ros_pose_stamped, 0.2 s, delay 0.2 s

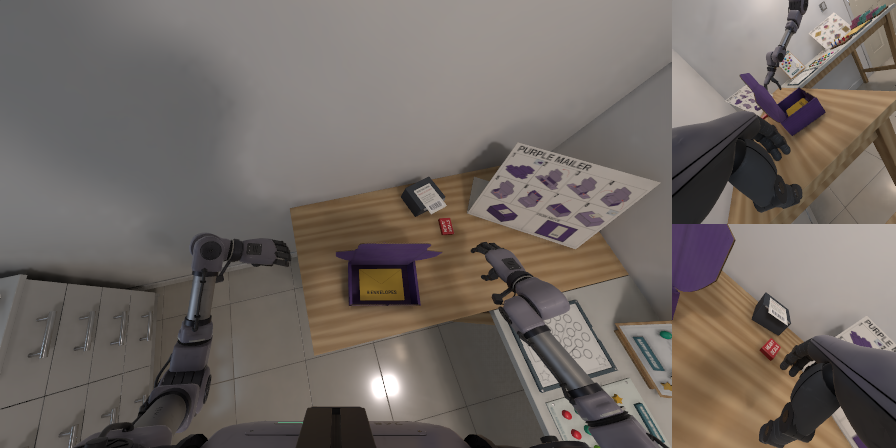R 368 -492 96, 14 -7 -99, 98 15 13, 75, tips 15 2 125, 25 92 125, 5 91 125, -15 92 121, -37 92 108. L 363 192 121, 1 -26 -96, -3 96 -26, 42, tips 15 -19 125, 23 -75 126, 5 -75 125, -13 -75 122, -34 -76 109. Base. Head 0 69. Camera 216 0 856, 36 0 -93, 0 -100 0
right_pose: {position: {x: 0.3676, y: -0.4924, z: 0.0957}, orientation: {x: 0.651, y: 0.755, z: 0.018, w: 0.077}}
right_gripper: {position: 0.0746}
right_thumb: {thumb_x: 0.0152, thumb_y: 0.0020, thumb_z: 0.1246}
right_index: {index_x: 0.0246, index_y: 0.0916, index_z: 0.1252}
right_middle: {middle_x: 0.0050, middle_y: 0.0915, middle_z: 0.1253}
right_ring: {ring_x: -0.0148, ring_y: 0.0921, ring_z: 0.1215}
right_little: {little_x: -0.0374, little_y: 0.0915, little_z: 0.1080}
left_pose: {position: {x: 0.3634, y: 0.1916, z: 0.1208}, orientation: {x: -0.013, y: 0.991, z: -0.132, w: 0.001}}
left_gripper: {position: 0.0419}
left_thumb: {thumb_x: 0.0154, thumb_y: -0.0185, thumb_z: 0.1247}
left_index: {index_x: 0.0230, index_y: -0.0754, index_z: 0.1255}
left_middle: {middle_x: 0.0050, middle_y: -0.0755, middle_z: 0.1253}
left_ring: {ring_x: -0.0133, ring_y: -0.0753, ring_z: 0.1217}
left_little: {little_x: -0.0342, little_y: -0.0761, little_z: 0.1094}
base: {forward: 0.0000, left: 0.0000, turn_left: 0.000}
head: {pan: 0.001, tilt: 1.200}

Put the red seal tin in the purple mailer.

right_pose: {position: {x: 0.3970, y: -0.4824, z: 0.0917}, orientation: {x: 0.534, y: 0.836, z: 0.020, w: 0.125}}
right_gripper: {position: 0.0747}
right_thumb: {thumb_x: 0.0153, thumb_y: 0.0016, thumb_z: 0.1240}
right_index: {index_x: 0.0245, index_y: 0.0917, index_z: 0.1251}
right_middle: {middle_x: 0.0050, middle_y: 0.0908, middle_z: 0.1255}
right_ring: {ring_x: -0.0153, ring_y: 0.0919, ring_z: 0.1215}
right_little: {little_x: -0.0377, little_y: 0.0918, little_z: 0.1087}
left_pose: {position: {x: 0.3630, y: 0.1916, z: 0.1205}, orientation: {x: -0.013, y: 0.991, z: -0.133, w: 0.001}}
left_gripper: {position: 0.0417}
left_thumb: {thumb_x: 0.0153, thumb_y: -0.0187, thumb_z: 0.1247}
left_index: {index_x: 0.0233, index_y: -0.0753, index_z: 0.1255}
left_middle: {middle_x: 0.0050, middle_y: -0.0761, middle_z: 0.1252}
left_ring: {ring_x: -0.0134, ring_y: -0.0756, ring_z: 0.1217}
left_little: {little_x: -0.0345, little_y: -0.0761, little_z: 0.1093}
base: {forward: 0.0000, left: 0.0001, turn_left: 0.000}
head: {pan: -0.001, tilt: 1.200}
